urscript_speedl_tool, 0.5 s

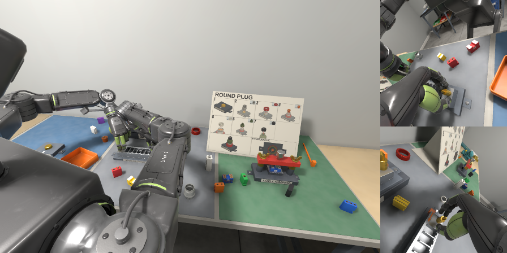R -137 517 640, 0 100 0, 100 0 -4, 23, tips 15 27 124, 24 66 125, 6 66 125, -10 42 63, -21 39 58. L -312 517 662, 0 100 1, -60 0 80, 24, tips 15 -28 124, 24 -67 125, 6 -66 125, -10 -41 63, -22 -40 58. Base. Camera 1463, 1 52 85, 100 -2 0

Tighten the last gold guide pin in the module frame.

speedl(in_tool([0.002, -0.001, -0.001, 0.01, 0.00, -1.72]), a=5) # right
rq_move(192) # right
set_thumb([0.000, 0.000, 0.000]) # right
set_index([0.000, 0.000, 0.000]) # right
set_middle([0.000, 0.000, 0.000]) # right
set_ring([0.000, -0.001, 0.002]) # right
set_little([0.000, 0.000, 0.000]) # right
speedl(in_tool([0.001, -0.003, 0.001, 0.00, 0.01, -1.72]), a=5) # left
rq_move(193) # left
set_thumb([0.000, 0.000, 0.000]) # left
set_index([0.000, 0.000, 0.000]) # left
set_middle([0.000, 0.000, 0.000]) # left
set_ring([0.000, 0.000, 0.002]) # left
set_little([0.001, 0.001, 0.002]) # left
set_base([0.000, 0.000, 0.000])
